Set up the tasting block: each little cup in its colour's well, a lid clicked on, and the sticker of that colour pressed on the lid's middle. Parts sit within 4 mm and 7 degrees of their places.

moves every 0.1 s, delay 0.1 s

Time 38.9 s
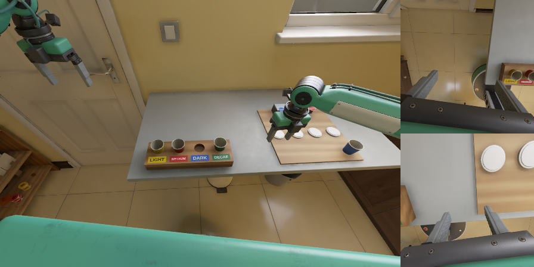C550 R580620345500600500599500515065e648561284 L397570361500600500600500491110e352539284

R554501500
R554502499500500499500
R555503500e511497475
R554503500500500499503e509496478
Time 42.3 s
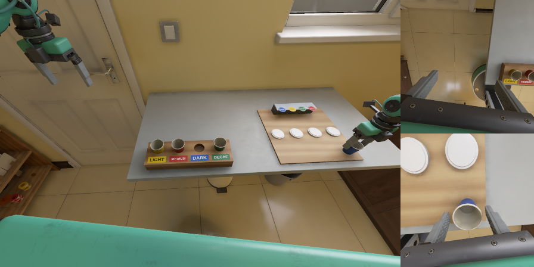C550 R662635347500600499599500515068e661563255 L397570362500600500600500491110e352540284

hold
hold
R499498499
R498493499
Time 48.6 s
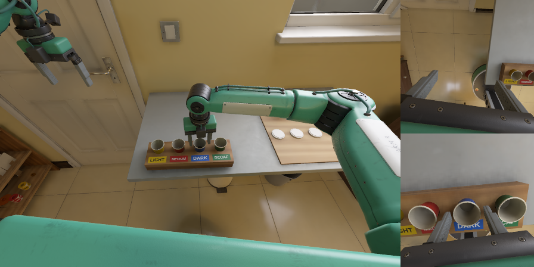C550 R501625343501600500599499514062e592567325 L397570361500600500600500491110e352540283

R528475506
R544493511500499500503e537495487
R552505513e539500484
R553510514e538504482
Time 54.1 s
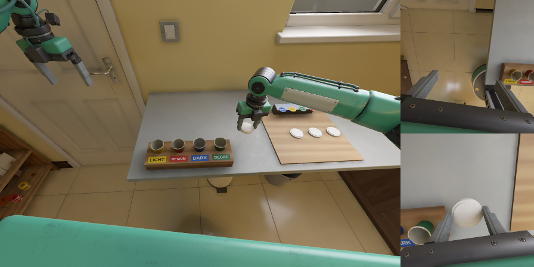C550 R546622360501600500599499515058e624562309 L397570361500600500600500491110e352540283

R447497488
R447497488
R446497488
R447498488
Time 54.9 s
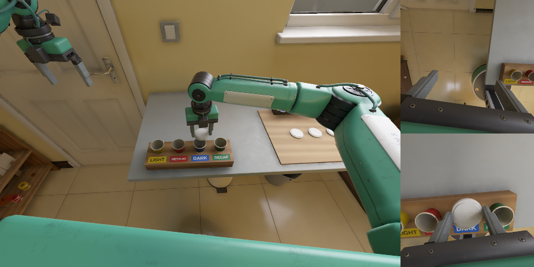C550 R496621349501600500599499515058e584563327 L397570361500600500600500491110e352540283

R448498488e452501506
R447499488e448501504
R449500488
R454500489500501501500
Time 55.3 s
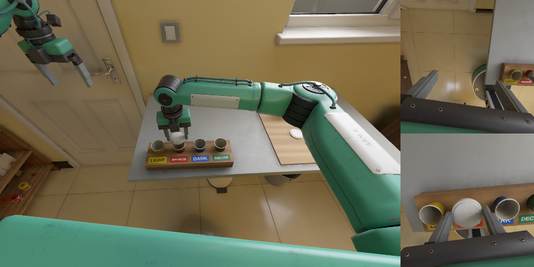C550 R475621344501600500599499515058e567564329 L398571361500600500600500491110e352540283

R463500491
R478503493
R490503496
R497501499
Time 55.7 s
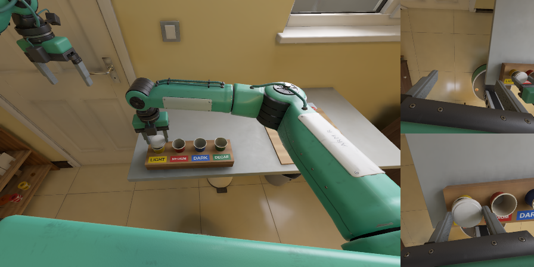C550 R459621340501600500599499515058e552564328 L398570361500600500600500491110e353540283

hold
hold
hold
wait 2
R502499498
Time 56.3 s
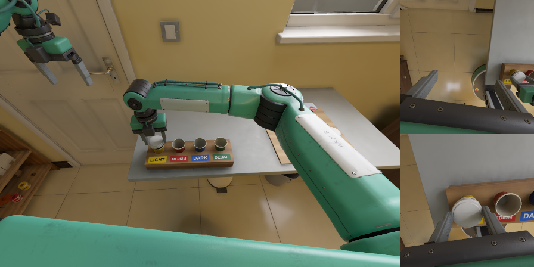C550 R458622340500600500599500515058e551565327 L398570361500600500600500491110e353540283

hold
R502499499
hold
hold
R501503499
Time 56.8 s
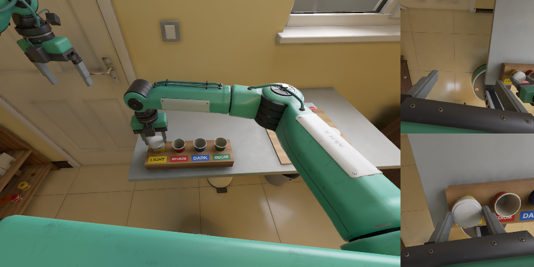C550 R458622340500600500599500515058e551565327 L398570361500600500600500491110e353540283

R501506499
R501507499
R501506500
R501504499
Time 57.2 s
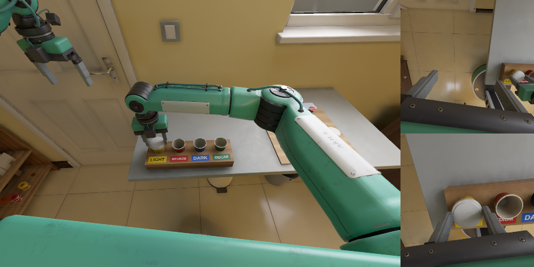C550 R459625340500600500599500515058e551567327 L398570361500600500600500491110e353540283

R501501499500500500505
hold
R501499499
hold
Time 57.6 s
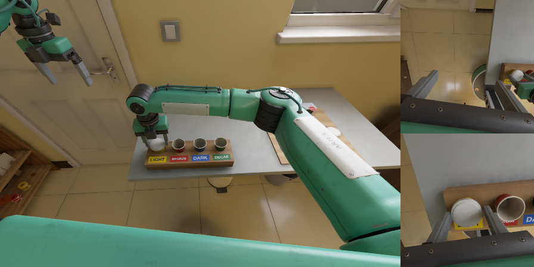C550 R459626340500600499599500515063e551567327 L398570361500600500600500491110e353540283

R501498499
R501492499
R501487499
R501490499
R501496499
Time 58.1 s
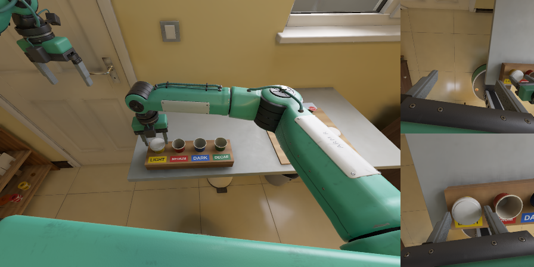C550 R459623341500600500599500515063e551566327 L398570361500600500600500491110e353540283

hold
hold
R501499499500500500471
hold
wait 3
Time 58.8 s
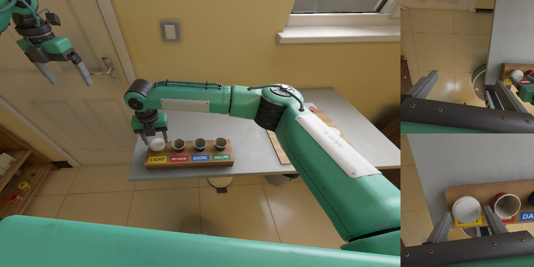C550 R459622341500600499599500515063e551565327 L398570361500600500600500491110e353540283

hold
hold
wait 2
R501502498
R501506498e497499500
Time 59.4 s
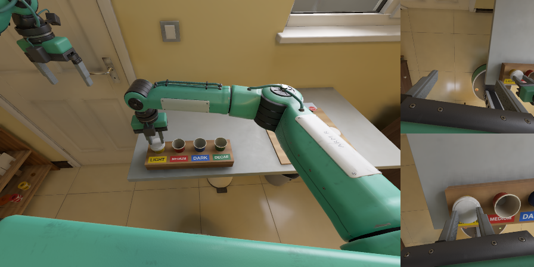C550 R459622341500600499599500515034e551565327 L398570361500600500600500491110e353540283

R501507499e497500500
R501506500e499506499
R501509500e498507499
R501511500
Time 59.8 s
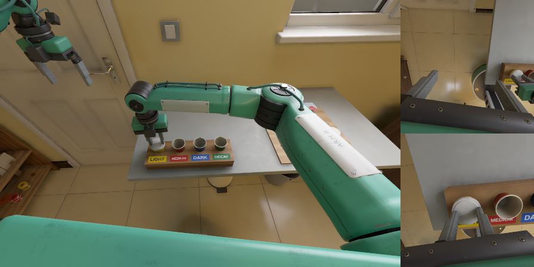C550 R459624341500600500599500515034e551565328 L398570361500600500600500491110e353540284

hold
R501511500
hold
hold
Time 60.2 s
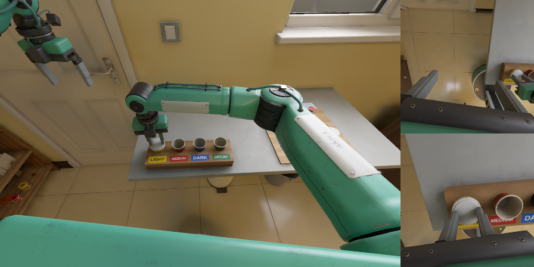C550 R458624341500600500599500515034e550566328 L397570362500600500600500491110e352540284

R501505499
R502497500
R510483501
R522471502501500500503
R537475504
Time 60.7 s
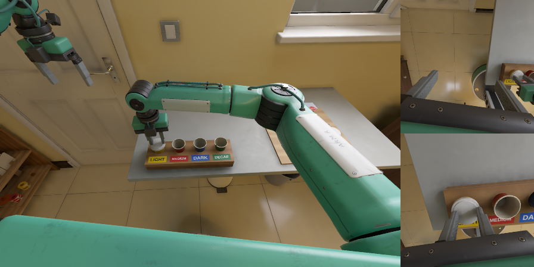C550 R462620341501600499599499515035e556562328 L398570361500600500600500491110e353540283

R549487507500500500503
R554496509e550498499
R554500509500499500503e548497497
R554503509 Le501500502
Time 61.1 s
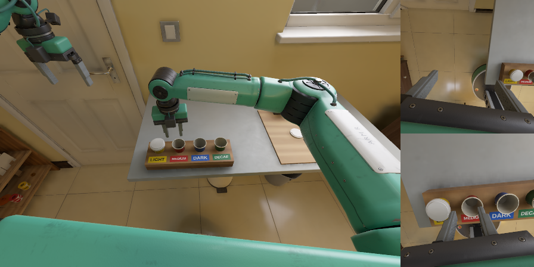C550 R479615345500600500599500515040e571561329 L398570361500600500600500491110e352540284

R554505509500500500503
R554507508
R554509508
R553507509
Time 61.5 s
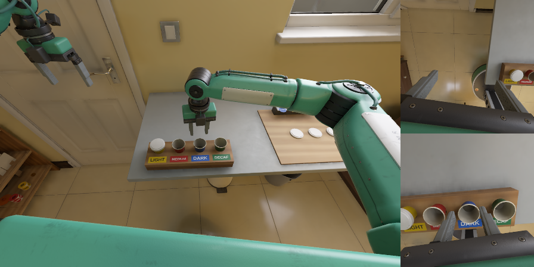C550 R503618349500600500599500515046e593562325 L398570361500600500600500491110e352540283

R553508509499500499505
R553508508
R554507509500500500503e537500480
R554507509
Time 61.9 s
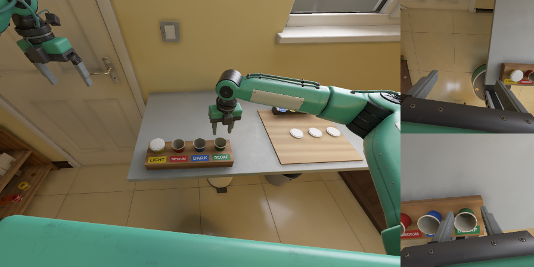C550 R526621353500600499599500515051e611564317 L397570361500600500600500491110e352540283

R555508509501500500503
R554508508
R555508508
R553508508e525500478
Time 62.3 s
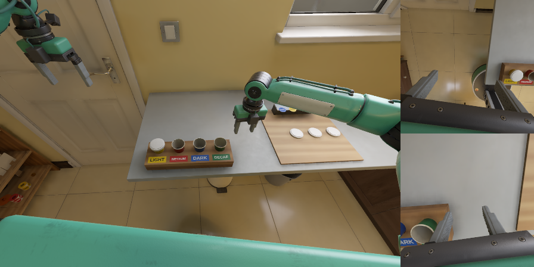C550 R549625358500600500599500515057e627565307 L397570361500600500600500491110e352540283

R553507509500500499505e521499480
R554507509e519501480
R553508508500500500503e518502480
R553509508e515501483
